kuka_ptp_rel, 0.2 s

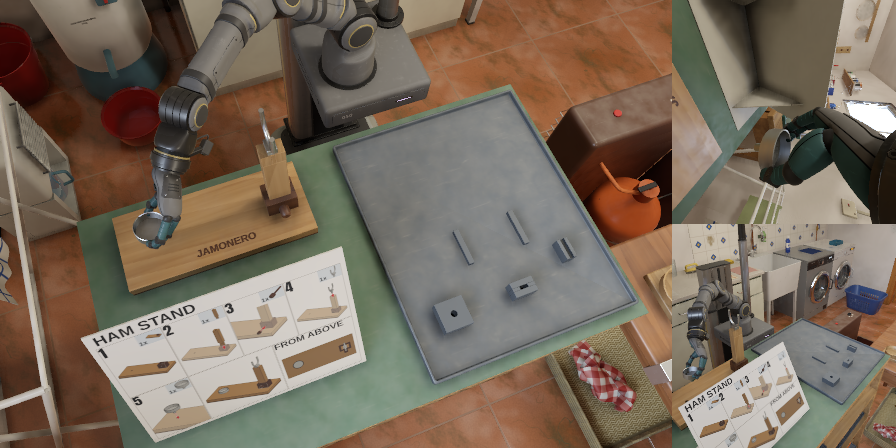R joints 82 40 47 60 -26 32 -56, 446 -522 200, 5 -68 -73, 100 -1 8, 52, tips 13 8 104, 17 74 107, 4 72 106. Torso joints 463. Base. Camera 896 -355 1087, -36 14 -92, 34 94 1

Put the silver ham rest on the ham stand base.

PTP_REL {A1 0.93, A2 2.52, A3 -2.09, A4 1.40, A5 0.28, A6 -0.56, A7 0.39}
GRIP(37.3)
